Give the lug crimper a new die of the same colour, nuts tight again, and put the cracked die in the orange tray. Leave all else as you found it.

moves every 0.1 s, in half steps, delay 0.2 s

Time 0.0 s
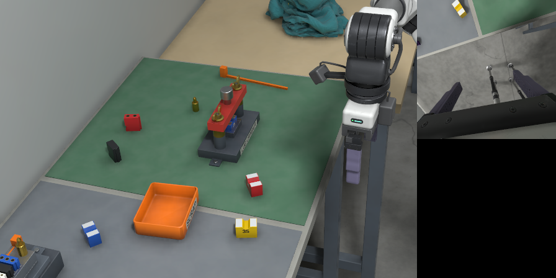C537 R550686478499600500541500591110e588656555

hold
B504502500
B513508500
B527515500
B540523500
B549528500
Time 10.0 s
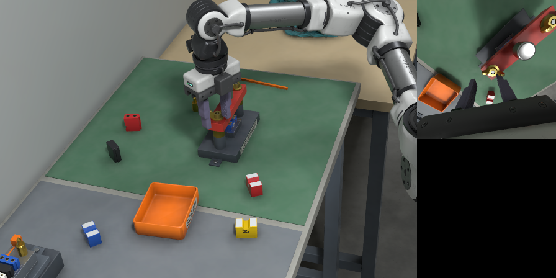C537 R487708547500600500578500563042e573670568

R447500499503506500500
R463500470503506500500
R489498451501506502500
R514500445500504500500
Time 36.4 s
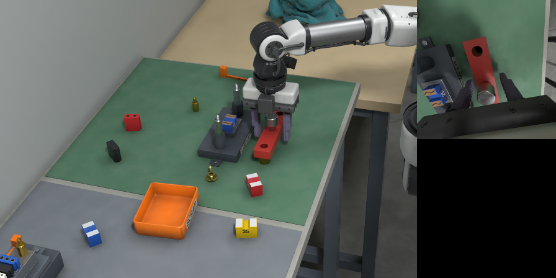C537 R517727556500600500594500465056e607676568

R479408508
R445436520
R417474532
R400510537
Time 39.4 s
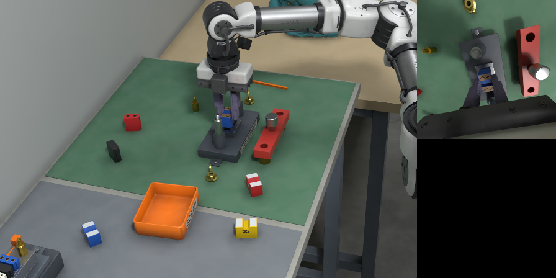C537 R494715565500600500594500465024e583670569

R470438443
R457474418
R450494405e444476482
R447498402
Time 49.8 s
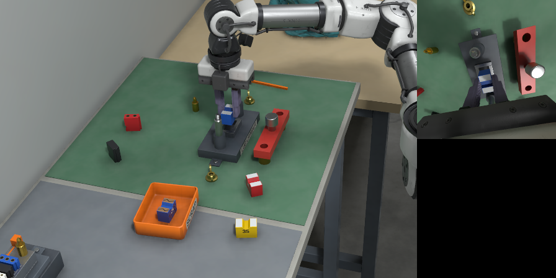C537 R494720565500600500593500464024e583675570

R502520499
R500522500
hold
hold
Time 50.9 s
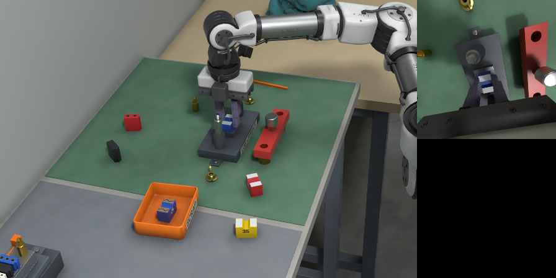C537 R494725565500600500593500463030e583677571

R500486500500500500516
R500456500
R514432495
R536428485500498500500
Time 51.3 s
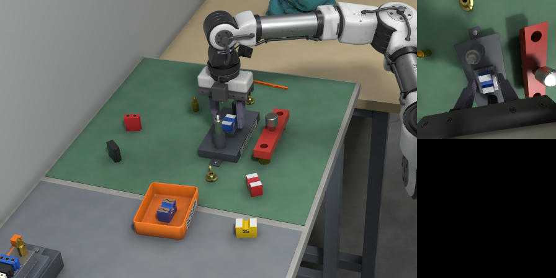C537 R494723565500600500593500463056e583675571

R562446476
R582474467
R588496465
R581504468
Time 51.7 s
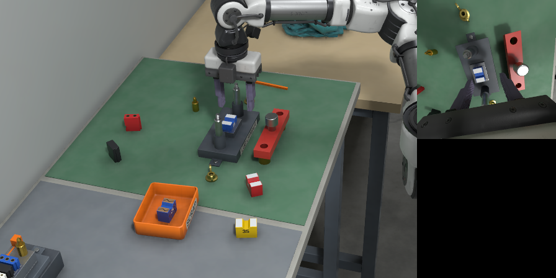C537 R503711562500600501593500464056e593670569

R558504477
R528502487
hold
R500502500499498498500
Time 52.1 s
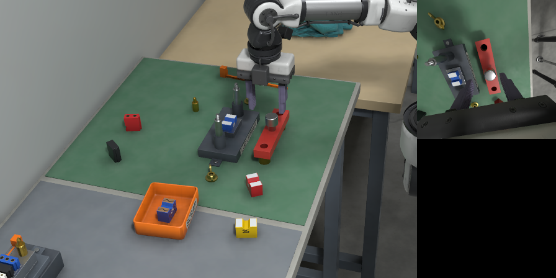C537 R517711556500600501593500464056e605671567

hold
R500500500
R500514500498500501500
R500542503
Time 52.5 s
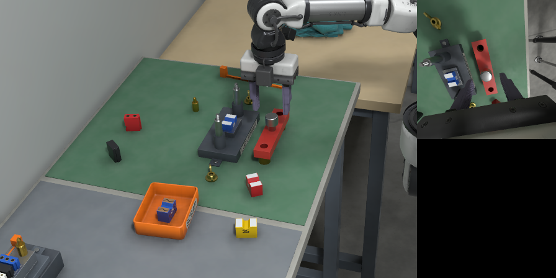C537 R517711556501600501594500465056e605671567

R501564502
R501570502500498500500
R500560500
R500544500
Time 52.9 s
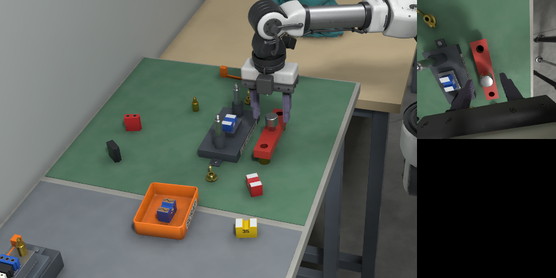C537 R517720556500600500594500465056e606677568

R500524500
R500510500
hold
hold
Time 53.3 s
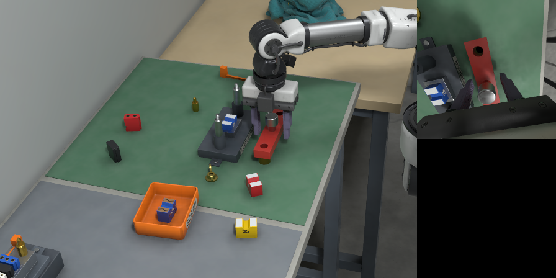C537 R517728556500600500594500466056e606680569

R500500500498500501460
R500500500498500501460
R500500500500500500460
hold
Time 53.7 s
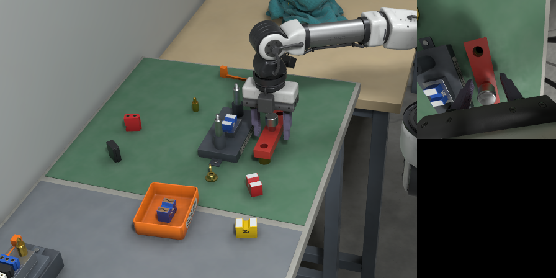C537 R517728556500600499594500466056e606680569

R500500500500500500460
R500500500500500500490
R500500500500500500490
R500500500500500500490
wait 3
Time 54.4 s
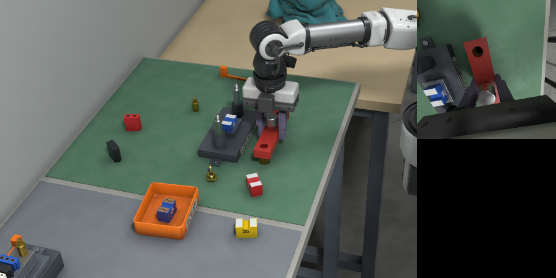C537 R517728556500600500594500466036e606680569

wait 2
R500468500
R500434500
R498402501
R494390502
R474394512
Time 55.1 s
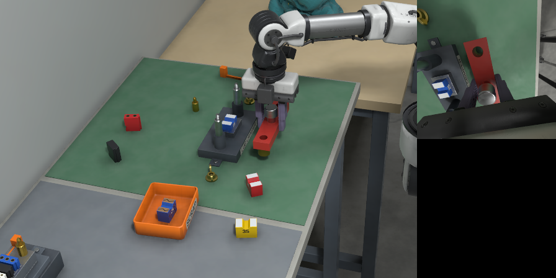C537 R517718556500600499594500466036e606675568

R451412519
R426444528
R409472532
R409492532
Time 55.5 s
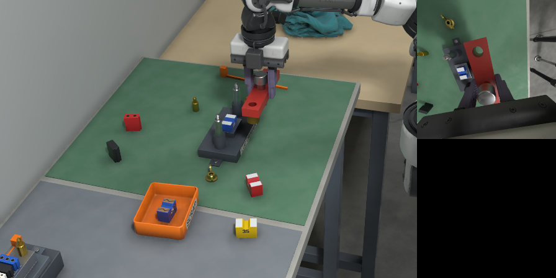C537 R508700559500600499594500466036e595667567

R426500528501502502500
R456500518
hold
hold
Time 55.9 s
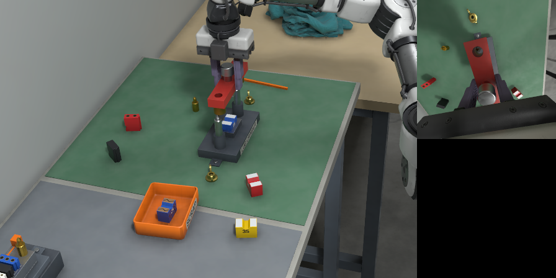C537 R493700565500600499594500465036e581666567

hold
hold
R502508499
R505520496502500499500
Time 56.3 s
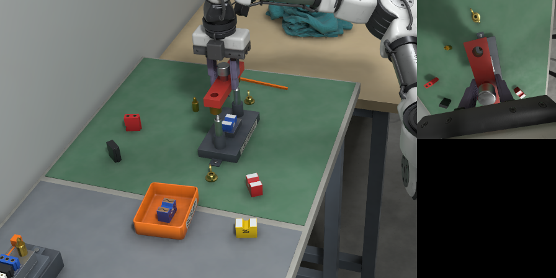C537 R493700565500600499594500465036e581666567

R506528498
R504530499
R502536499500498500500
R500544500
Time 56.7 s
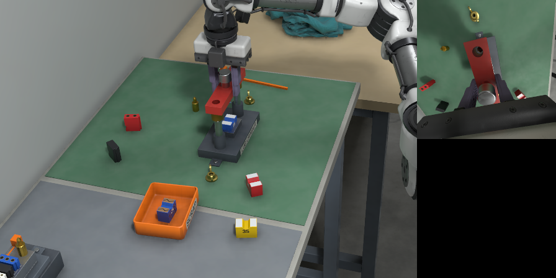C537 R494706565500600500594500465036e582668568

R500542500
R500532500e505512504
R500516500e503502500
Re502498499
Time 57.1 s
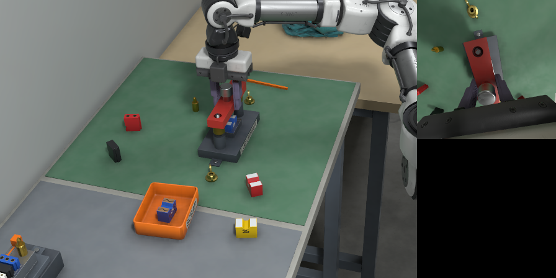C537 R494714565500600500594500466036e583672570

hold
hold
R500504500500500500516
hold
hold
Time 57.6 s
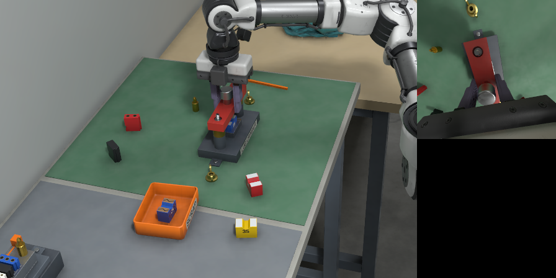C537 R494715565500600500594500466036e583672570

hold
hold
hold
R500494500
R502468503
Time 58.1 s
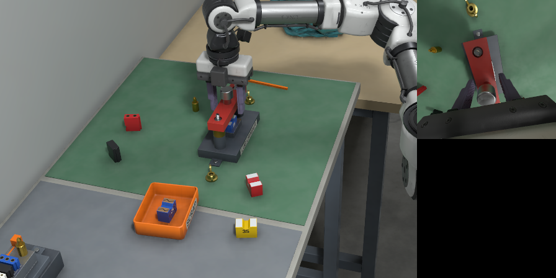C537 R494715565500600500594500466052e583672570

R504440512500500500482
R514434539500494500500
R524448569500486500500
R535472594499478498500
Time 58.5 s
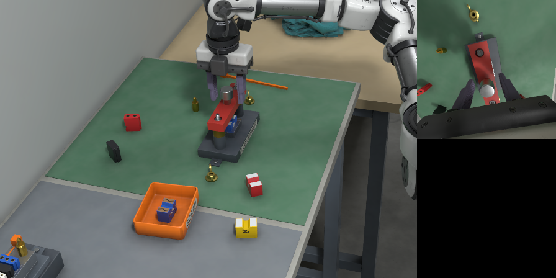C537 R495706568500600500594500467045e583669568

R539488603500474500500
R540504605500472500500
R537514600502472499500
R528546579502472499500e513524508
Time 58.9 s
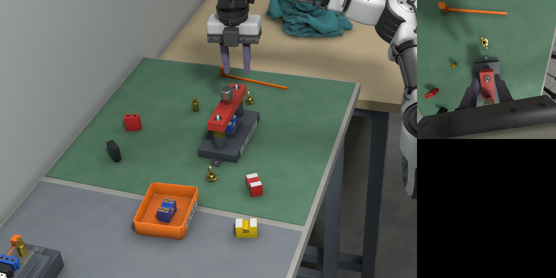C537 R502702588500600500599500483034e587671569

R519576553500472500500e521518505
R511592524500474500500e524522505
R503580508500478500500
R500550500
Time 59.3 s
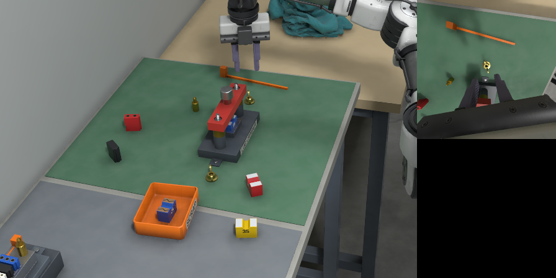C537 R507715600500600500600500503034e590675570

R500520500501496502500
hold
hold
R497528500500504500500
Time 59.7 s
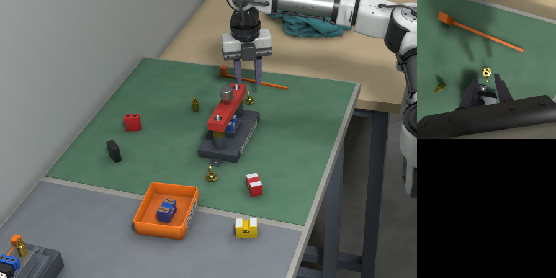C537 R507722600500600500600500508034e592678571

R497556500500506500500
R499560498
R500540500
R500520500
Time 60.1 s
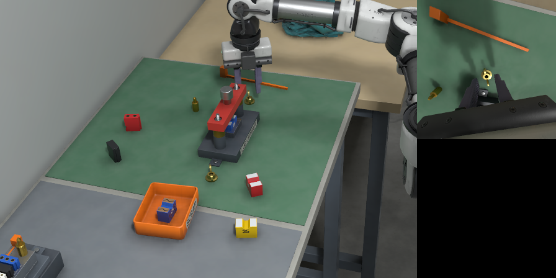C537 R507730600500600500600500506034e592682572

R500508500
hold
R500500500500500500466
hold
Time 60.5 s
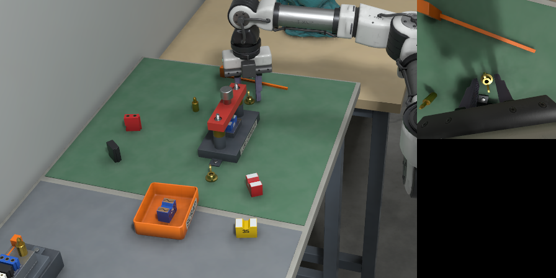C537 R506733600500600500600500506034e592683572

hold
hold
hold
hold
hold
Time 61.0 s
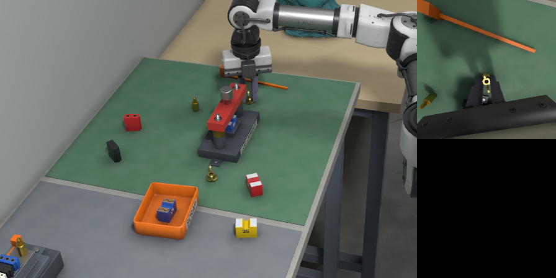C537 R506733600500600500600500506015e592683572

hold
R500468500
R500436500
R500408500
R499402498
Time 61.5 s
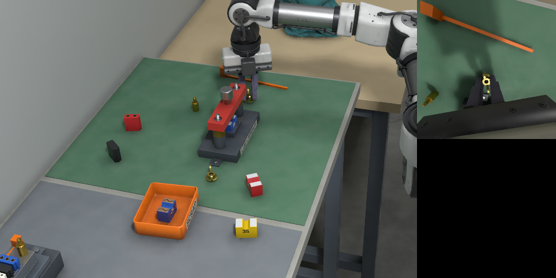C537 R507727600500600500600500506015e592680571

R495396494500498500500
R491402482
R479426455
R468456429499498498500
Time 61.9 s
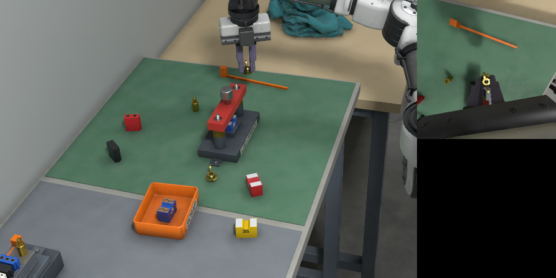C537 R506706598500600500600500507015e589671569

R463482420
R470496430
R485500459500500500500
R494500485
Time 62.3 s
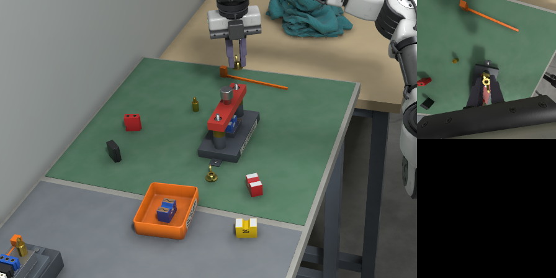C537 R499701584500600500600500507015e585666568

hold
hold
R500514490
R501526482
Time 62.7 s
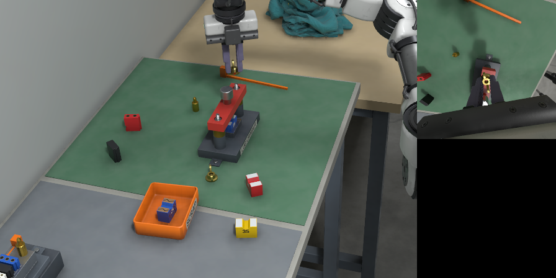C537 R499701582500600500600500507015e585666568

R504530485
R502526493498500501500
R500522497
R500520500498508501500
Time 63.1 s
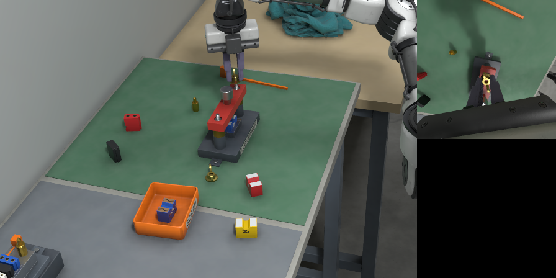C537 R499706579500600500600500508015e586669568

R500516500500546500500
R498506501500588500500
R498506501502614499500
R498506501502612499500
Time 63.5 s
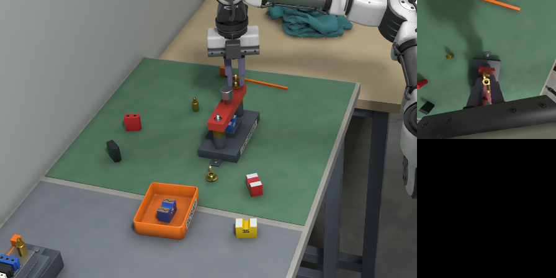C537 R499708579500600499598500478015e587668568

R498506501500574500500
R498506501500532500500
hold
hold
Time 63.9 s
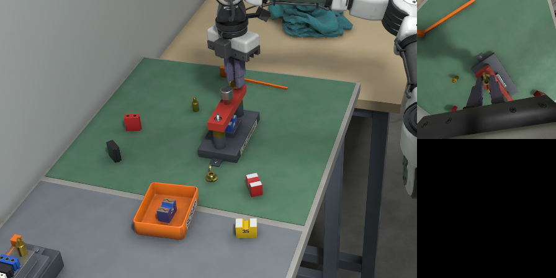C537 R499708579499600500573500432015e588664567

R498506501500500500528
hold
hold
hold
hold
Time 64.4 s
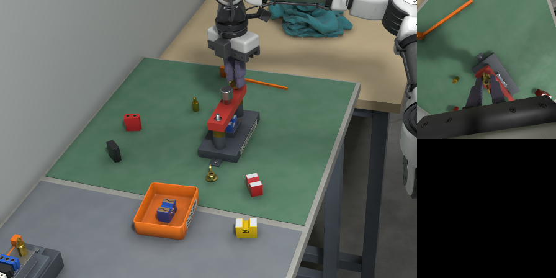C537 R499708579499600500573500431032e588664567

hold
hold
hold
R529496506500496500500
R553494508500492500500
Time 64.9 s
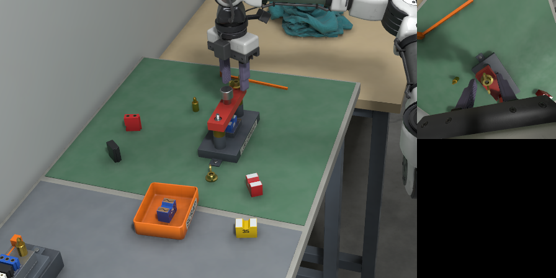C537 R499709579499600500573500431043e588664567

R560496493500492500500e557492490
R541500472500490500500
R513500453499490498500
R489500448499490498500
